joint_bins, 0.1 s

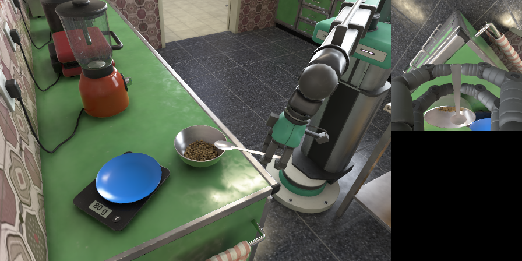R joints -23 151 151 -12 -86 -15, 803 269 81, 14 -16 -98, 78 62 1, 9, tips 18 -13 129, 18 12 129, -18 12 136, -18 -12 136. Torso joints 852. Camera 1241 569 598, -42 -63 -65, -83 56 0

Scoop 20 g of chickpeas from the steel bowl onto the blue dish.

129 133 133 127 126 138 0 128 128 128 128 128 128 128 128 128 128 128 128 128
